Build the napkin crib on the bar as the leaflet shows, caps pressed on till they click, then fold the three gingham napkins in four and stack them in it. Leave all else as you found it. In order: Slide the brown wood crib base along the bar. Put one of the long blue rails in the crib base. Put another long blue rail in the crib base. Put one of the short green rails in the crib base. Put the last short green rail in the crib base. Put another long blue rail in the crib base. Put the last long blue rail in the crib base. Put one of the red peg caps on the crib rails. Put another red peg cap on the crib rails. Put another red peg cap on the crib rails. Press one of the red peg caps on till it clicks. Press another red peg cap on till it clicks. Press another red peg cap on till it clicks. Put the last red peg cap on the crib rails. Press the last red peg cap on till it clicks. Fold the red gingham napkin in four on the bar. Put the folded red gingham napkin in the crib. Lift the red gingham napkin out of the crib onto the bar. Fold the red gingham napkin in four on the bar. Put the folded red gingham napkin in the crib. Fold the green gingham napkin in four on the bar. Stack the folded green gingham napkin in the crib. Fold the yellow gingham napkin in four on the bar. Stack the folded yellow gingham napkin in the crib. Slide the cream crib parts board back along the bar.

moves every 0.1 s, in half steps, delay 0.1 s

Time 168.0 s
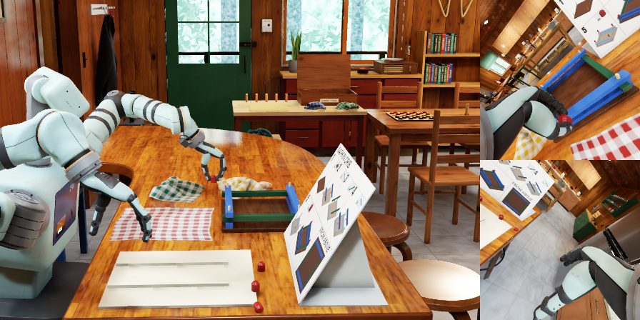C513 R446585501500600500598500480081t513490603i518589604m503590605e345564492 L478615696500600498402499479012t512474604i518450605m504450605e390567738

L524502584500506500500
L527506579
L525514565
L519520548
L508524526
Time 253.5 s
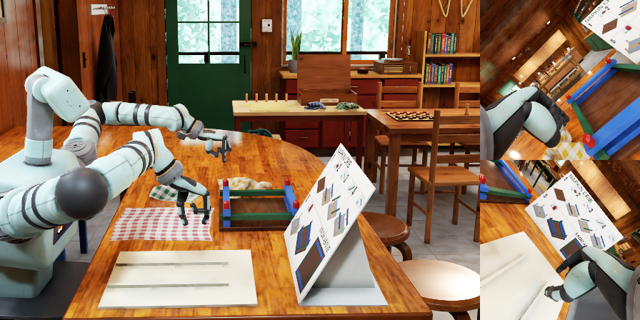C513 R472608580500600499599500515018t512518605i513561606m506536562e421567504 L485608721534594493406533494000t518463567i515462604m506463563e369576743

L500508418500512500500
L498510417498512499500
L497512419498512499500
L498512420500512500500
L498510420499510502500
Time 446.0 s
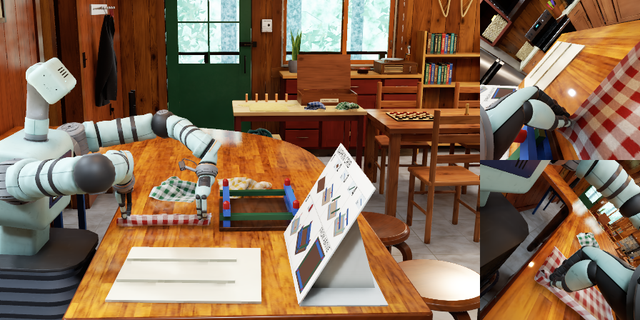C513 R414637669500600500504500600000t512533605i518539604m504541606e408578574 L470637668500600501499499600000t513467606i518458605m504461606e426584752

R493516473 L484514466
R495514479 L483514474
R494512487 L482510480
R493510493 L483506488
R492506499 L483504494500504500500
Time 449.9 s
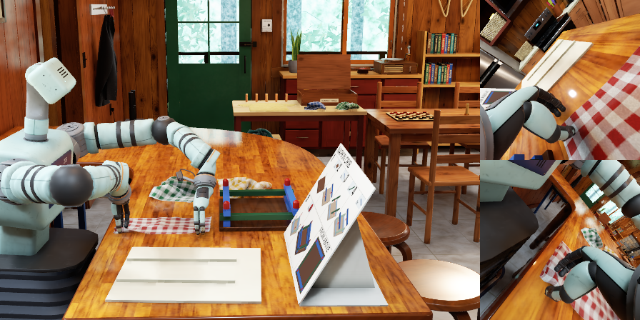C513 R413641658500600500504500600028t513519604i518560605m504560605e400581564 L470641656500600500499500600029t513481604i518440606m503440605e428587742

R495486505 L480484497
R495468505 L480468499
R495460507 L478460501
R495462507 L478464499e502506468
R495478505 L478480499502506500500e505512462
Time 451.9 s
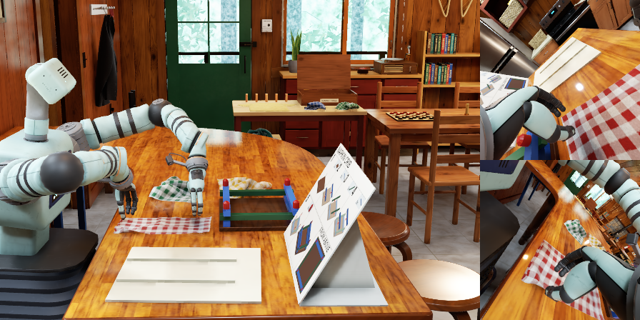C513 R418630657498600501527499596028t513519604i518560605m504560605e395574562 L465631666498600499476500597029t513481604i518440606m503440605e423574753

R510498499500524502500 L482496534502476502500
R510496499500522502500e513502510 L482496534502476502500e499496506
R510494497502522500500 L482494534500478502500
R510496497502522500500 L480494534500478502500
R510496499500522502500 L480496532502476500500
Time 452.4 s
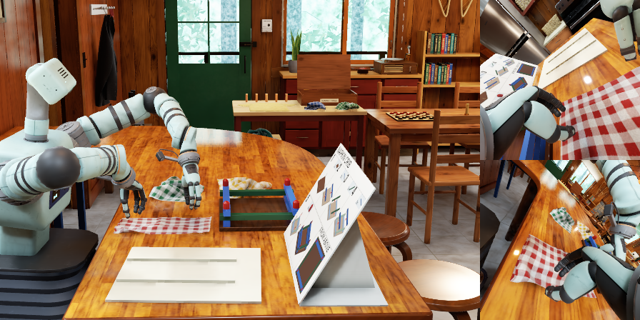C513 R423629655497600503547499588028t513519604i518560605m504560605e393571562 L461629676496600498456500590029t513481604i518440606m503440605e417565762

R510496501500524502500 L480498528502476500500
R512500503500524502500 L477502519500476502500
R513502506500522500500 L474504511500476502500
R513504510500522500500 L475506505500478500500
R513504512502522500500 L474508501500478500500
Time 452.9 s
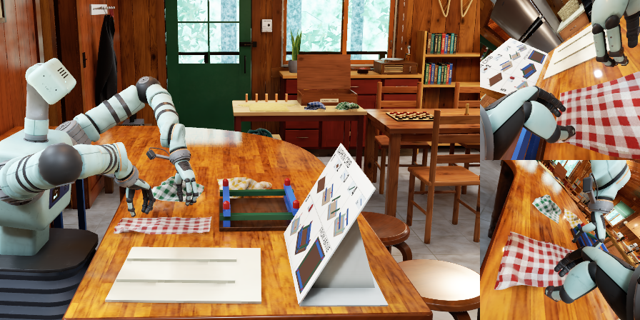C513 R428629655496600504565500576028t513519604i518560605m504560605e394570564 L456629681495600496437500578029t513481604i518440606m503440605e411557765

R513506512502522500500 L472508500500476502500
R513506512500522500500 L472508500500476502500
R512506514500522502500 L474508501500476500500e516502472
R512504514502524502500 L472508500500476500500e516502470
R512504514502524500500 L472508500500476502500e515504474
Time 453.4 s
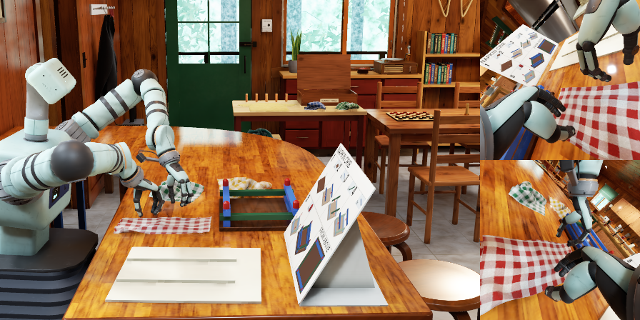C513 R433630658496600506580500560028t513519604i518560605m504560605e399569568 L451630682496600494422500562029t513481604i518440606m503440605e408551762

R513506512502522500500 L472508500500476502500
R513506512500522500500 L474508501500476502500
R513504512500522500500 L474508501498478502500
R513504512502522500500 L474506501498478502500
R512506514502522500500 L475508503500476502500
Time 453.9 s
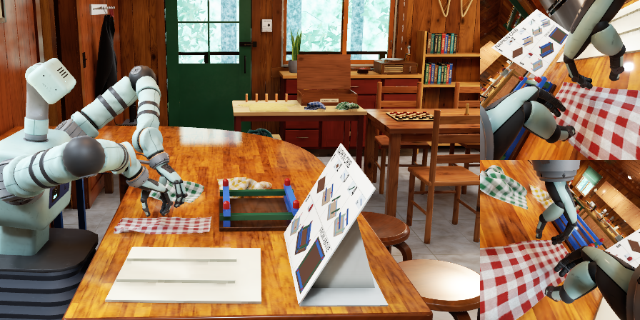C513 R438631660497600508591500541028t513519604i518560605m504560605e404568574 L446631682496600492410500544029t513481604i518440606m503440605e407547759

R511516511500522500500 L476518501500478502500
R509526509500520500500 L476528499500482500500
R503538508 L484538500500488500500
R497544506500504500500 L490544499
R494536503 L492538499
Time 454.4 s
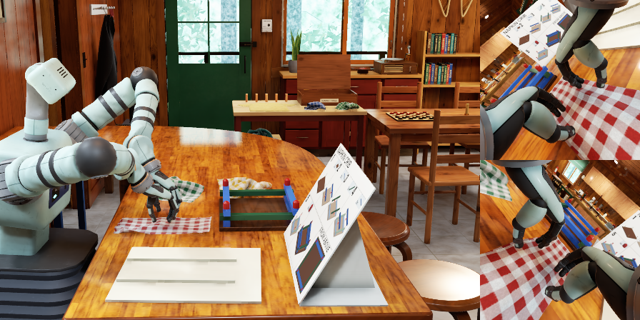C513 R442637662498600510596500527028t513519604i518560605m504560605e410570580 L442637682497599490404500529029t513481604i518440606m503440605e409548754

R494524503 L492528499
R492512503 L492514499
hold
hold
R494502501500500502500
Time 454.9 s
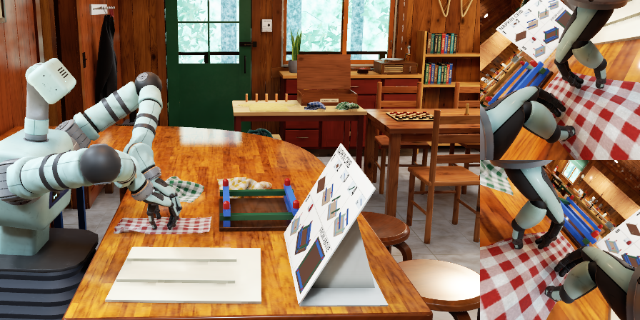C513 R442642662498599510596499526028t513519604i518560605m504560605e411574581 L442642682497599490404500529029t513481604i518440606m503440605e413552752

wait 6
L492504499
hold
hold
hold
R492504503 L492506499
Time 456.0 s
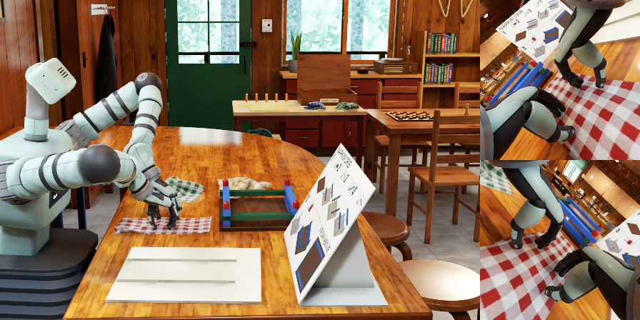C513 R442642662497599510596500526028t513519604i518560605m504560605e411574580 L442642682497599490404500529029t513481604i518440606m503440605e413552752

R492510503 L492510499
R494512503
R494510503 L494506499
R494508503
L494506499
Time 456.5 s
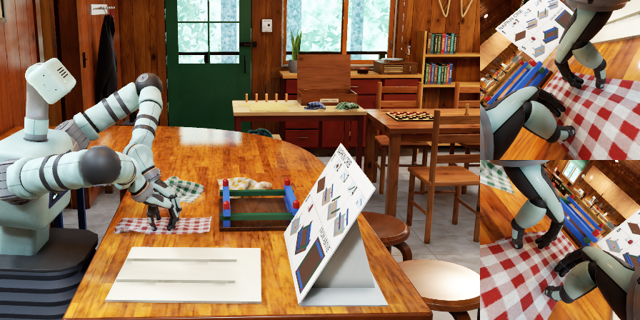C513 R442643662498599510596500526028t513519604i518560605m504559605e412575581 L442642682497600490404500529029t513481604i518440606m503441605e413553752

hold
Rt500501500 L494508499
R494508503
Rm499501501
Lm501499501
Lt500499500
hold
Rt501505500i500495500m500496501 Lt500495500i500506500m500504501
hold
Rt500505500i500495500 L492506499t499495500i500506500
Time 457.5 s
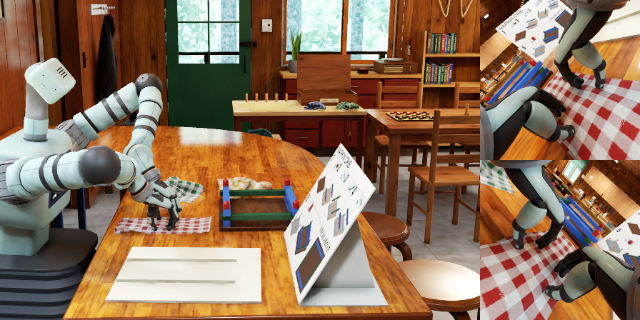C513 R442643662498599510596500526024t513521604i518557605m503557605e412575581 L442643682497600491404500529024t513479605i518443606m504442605e413553752

Rt500504500i500495500m500496501 L492506499t499495500i500506500m499505500
Rt500504500i500495500m500496501 Li500506500
Rt500505500i500495500m500496500 Lt500495500i500507500m500505500
Rt500505500i500495500m500502500 Lt500495500i500507500m500505501
R492506501t500505500i500495500 Lt500494500i500507500
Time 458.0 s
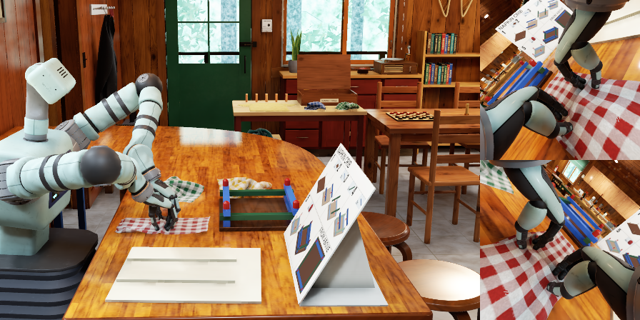C513 R442643662498599510596500526013t513525605i518550605m503552605e412575581 L442643682497600491404500529011t513474605i518452606m503448605e413553752

Rt500506500i500494500 Lt500494500i500508499m500505500
R494508503t500506500i500494500 L494508499t500494500i500508498m500506500
Rt499507500i500493499 Lt500493500m500506500
Ri500492498 Lt501494500m500505500
Rt500509497i499493498m500498500 Lt501497499m500506500
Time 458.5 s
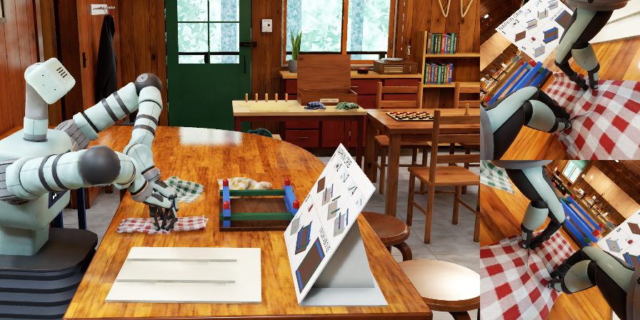C513 R441643662497599510596500526007t513530606i518544606m503555605e412575581 L442642682497600491404500529000t512469606i518459605m503455606e413553752

Rt502520492i498487494m500493498 Lt501496498i500501499m500502499
Rt503529486i497481491m500490497 L494508501t502483495i499508497m500504498
R496506501t504530485i497480490m501491497 Lt503472489i498513493m501506496
Ri497479489 Lt504466484i497517490m501509495
R494506503 Li497516491
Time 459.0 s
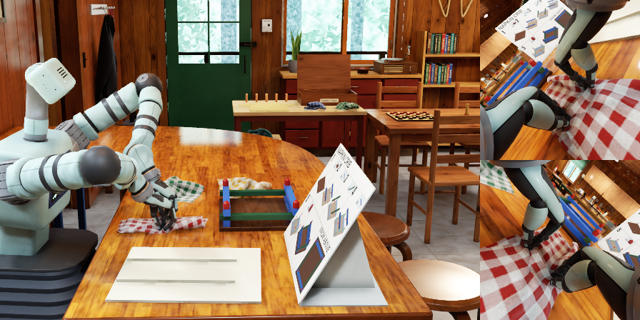C513 R442643662497599510596500526000t512535604i518542605m504547603e412575581 L442643682497600490404500529000t511465605i518463604m504457605e413553752

hold
Rm500496498 L494506499
R494508503
Rt504528485 L494508499
hold
R494506501
hold
R494508503
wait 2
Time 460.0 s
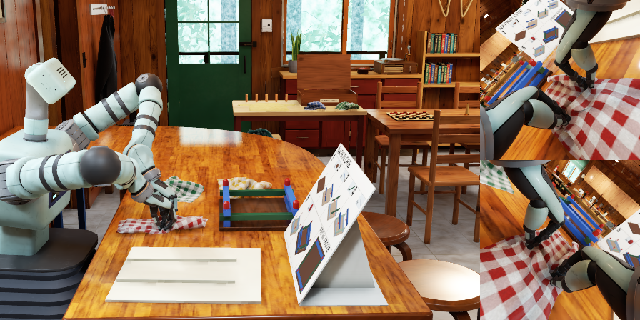C513 R442643662497599510596500526000t512535604i518542605m504548603e412575581 L442643682497600491404500529000t511462604i518463604m505457605e413553752

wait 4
R494502503 L494502499
R494498503 L494498499
R494492501 L494492499t506472485
R492486501t505526486 L492486499
R492480503 L492480499
R494474503t506524487 L492476499
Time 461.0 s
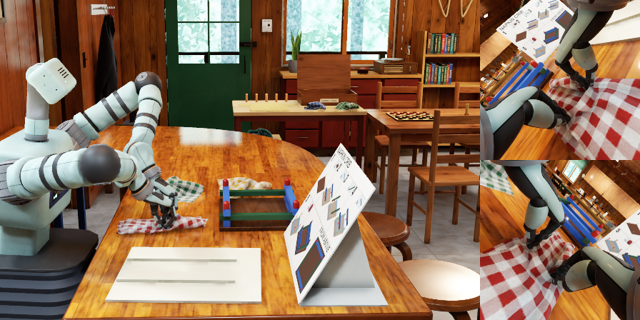C513 R442641662497599510596500526000t510539603i518541605m504548603e411573580 L442640682497600491404500529000t510461604i518463604m505456606e412551753

R494470503 L492472499
R496468503m500494498 L494472499
R496480503 L494482499t503498499i500498501m498502499
hold
R494502503
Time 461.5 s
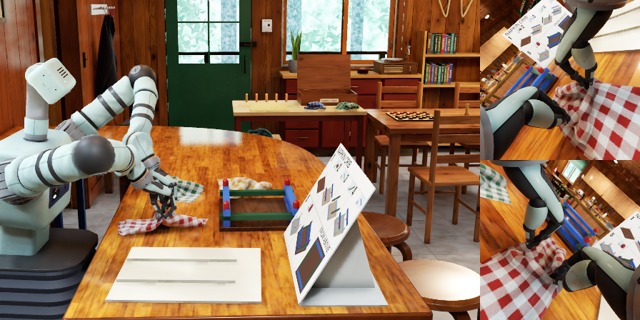C513 R442633662497599510596500526000t509539603i518540605m504549604e409568580 L442633682497599490404500529000t510461604i518462604m505456606e408546754

Lt503494498i500502499
Lt502495498i500501499
Lt502498499i500499500m500501499
Lt502498499i500499500
Lt502497499
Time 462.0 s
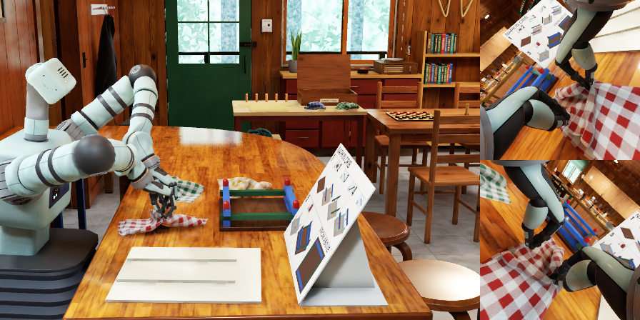C513 R442633662497599510596500526000t508540603i518539604m504550604e409568580 L442633682497599490404500529000t510463604i518460605m503456605e407546754

Li500501500
hold
L494502499t502498499i501500500
R494506503 L494500503t501506501i501493502m500494501
R494512503 L495496507t501519501i502481502m500486501
R494518503 L495490511t501524501i500475501m500477501
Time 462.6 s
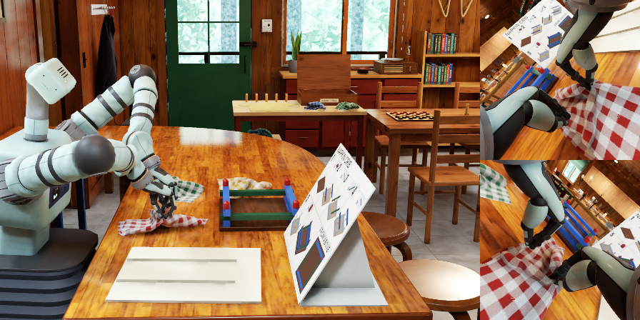C513 R442634662497599510596500526000t508540603i518539604m504550604e409569580 L442633682497599490404500529000t510464604i519458605m503455605e407546755

R496520503 L494488515t501522499i499479499m501483499
R496522503 L494488517t501513499m501488499
R494522503 L494488515
R494522503 L494488515500498500500
R494520503 L496488516t501500500i499500499
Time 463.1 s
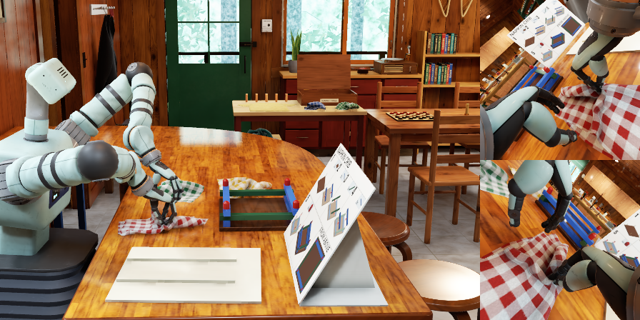C513 R442639662497599510596500526000t508540603i518539604m504550604e411572580 L442629686497599490404500529044t512489604i519432606m504433605e404545760

R494516501 L495492511
R494510501 L495496507i499500500
R494506503
R494504503500500500500
hold
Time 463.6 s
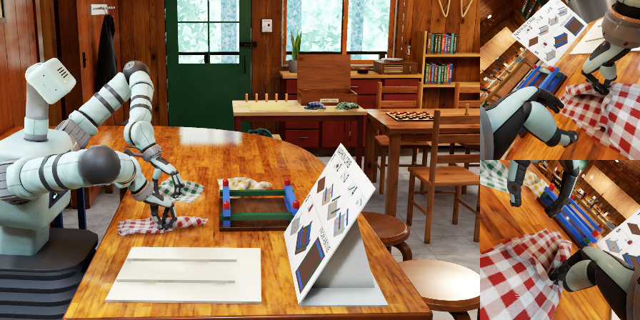C513 R442642662497599510596500526000t508540603i518539604m504550604e412575580 L442627689497599490404500528045t513489604i518432605m504432605e401544764

hold
Rt508522488i497483491
Rt506511495i498493497m500498499
R494504501t505490501i500511501m500507500
Rt505477502i500519501m500512501
Rt507474502i501523501m500512501
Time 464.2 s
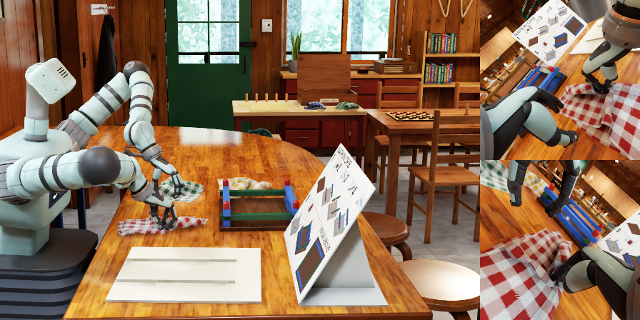C513 R442642662497599510596500526000t507538602i517541604m504553604e412575580 L442627689497599490404500528045t513489604i518432606m504432605e401544764

Rt505478501i500519500m500510501
Ri500509500m500508501
Rt501493500i500503500m500505500
Rm500501500
Rt500498500m500497500
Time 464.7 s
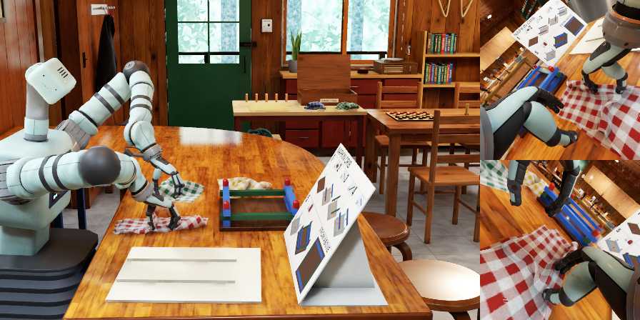C513 R442642662497599510596500526039t514512604i518563605m504566605e411575580 L442627689497599490404500528045t513489604i518432606m504432605e401544764

Rt499507500i500496500m500498500
Rt500517498i500491498m500496499
Rt501525495i500486497m500494498
Rm500494498
Rt500508498i500495499m500496499
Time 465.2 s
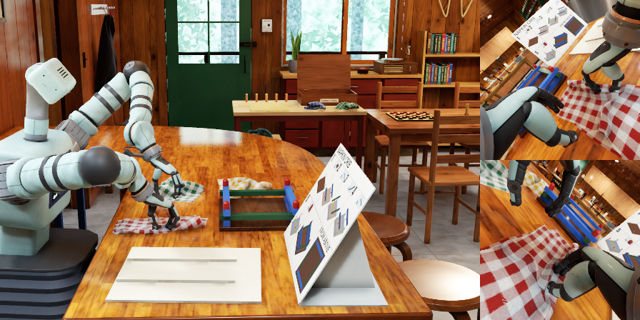C513 R442642662497599510596500526013t514530602i518552603m504560604e411575580 L442627689497599490404500528045t513489604i518432606m504432605e401544764

Rt498484504i500512503m500503502
Rt498481505m500505502
Rt499484503
Ri500504500
hold
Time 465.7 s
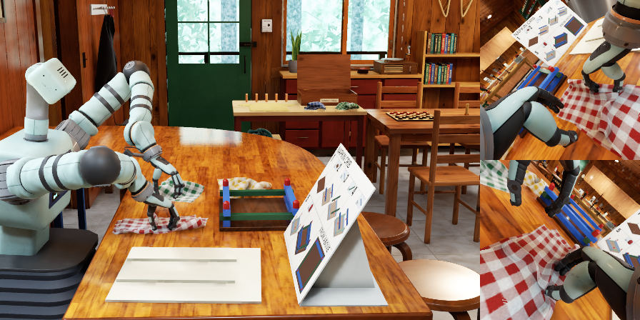C513 R442642662497599510596500526032t513518604i518562606m504563605e411575580 L442627689497599490404500528045t513489604i518432606m504432605e401544764

hold
hold
hold
R494494501
R494486501
R494480501
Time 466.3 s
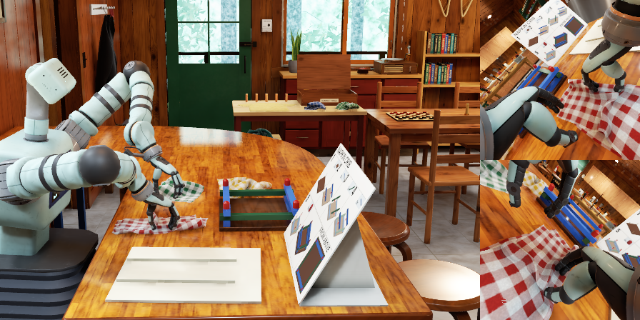C513 R442641662497599510596500526034t513516604i518562605m504563605e411575580 L442627689497599490404500528045t513489604i518432606m504432605e401544764

R494476499
R494472499
R492474499
R494480499
R494486501
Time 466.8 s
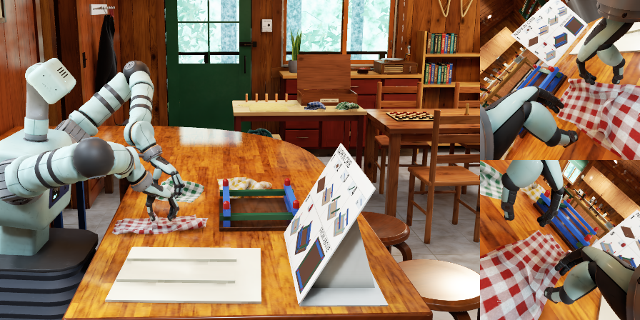C513 R442634661497599510596500526034t513516604i518562605m504563605e408570579 L442627689497599490404500528045t513489604i518432606m504432605e401544764

hold
hold
hold
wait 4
R490500503500494500500 L496502499500504500500
R486500502500488500500 L500502498502510500500
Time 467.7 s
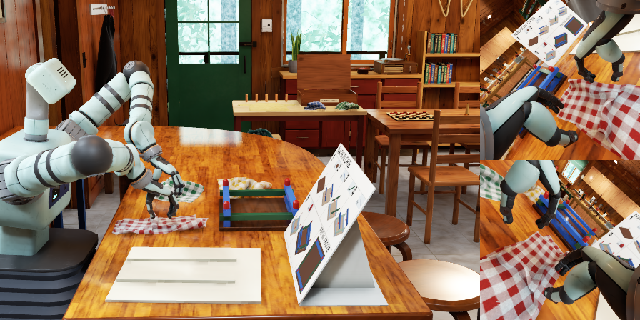C513 R442633661497599510596500526034t513516604i518562605m504563605e408569578 L442627689497599490404500528045t513489604i518432606m504432605e401544764

R480498501498484498500 L504504499502514500500
R475498503498480498500 L506504499502518500500
R473500503498478500500 L506504501502520498500
R473498503498478500500 L506506501502520498500
R473498505498476500500 L506506499502520500500
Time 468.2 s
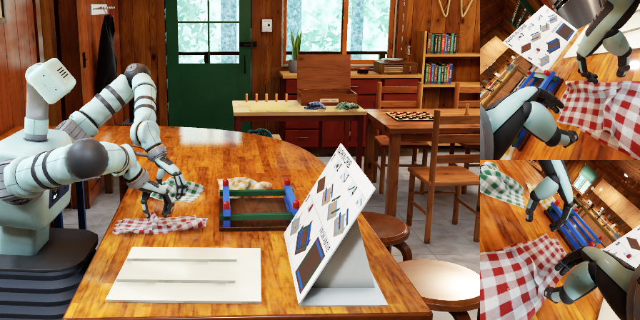C513 R438632661497600509591499542034t513516604i518562605m504563605e405570575 L445627689496600492409500542045t513489604i518432606m504432605e402547767

R473498503498478500500 L506506499502520500500
R473498503498478500500 L506506499502518500500
R473498503498478500500 L506506499502518498500
R473500503498478500500 L506506499502520498500
R473500503498478500500 L506504499502520500500
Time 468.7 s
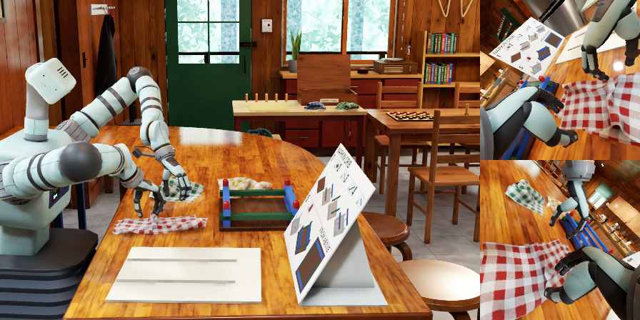C513 R432631661497600506580499560034t513516604i518562605m504563605e403570571 L449628690496600495419500558045t513489604i518432606m504432605e403550769

R473498503498478500500 L506504499500520500500
R475498505498478500500 L506506499500520498500
R475500509498476500500 L504508499502518498500
R474502515498476500500 L503510494502518498500
R473506519498478500500 L503510488502520498500
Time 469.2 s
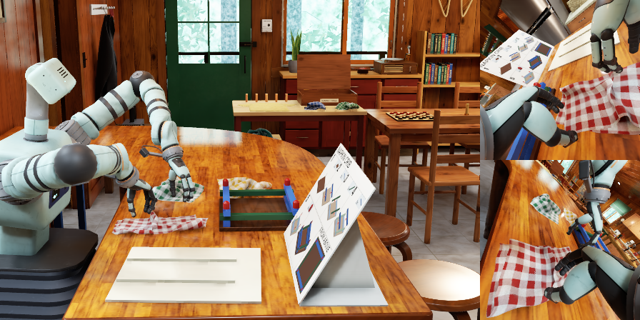C513 R426631661497600504565499576034t513516604i518562605m504563605e401571569 L452628689496600496431500573045t513489604i518432606m504432605e405553771

R475508523498478498500e525514523 L503512488502520498500
R476506527498478498500e527514524 L502512488501520496500
R476506529498478498500 L502512488501518496500
R474508527498478500500 L502512486502518496500
R474508527498478500500 L504510486502520496500
